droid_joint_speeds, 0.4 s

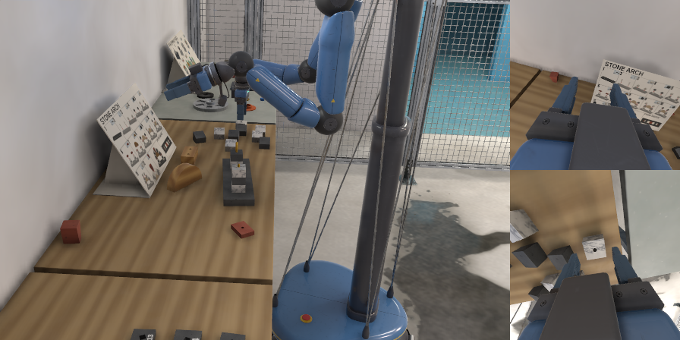R joints 13 17 75 0 -92 -23, 530 -323 63, 0 0 -100, 17 -99 0, 62. L joints 22 -8 136 0 -60 0, 511 391 366, 86 35 -37, 38 -92 0, 62. Torso joints 832. Base. Camera -150 1674 796, 26 -86 -43, -95 -31 3

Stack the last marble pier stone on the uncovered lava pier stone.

[0.01, 0.01, -0.03, 0.00, 0.03, -0.01, 0.34, 0.00, 0.00, 0.00, 0.00, 0.00, 0.00, 0.34, 0.000, 0.000, 0.000, 0.000]
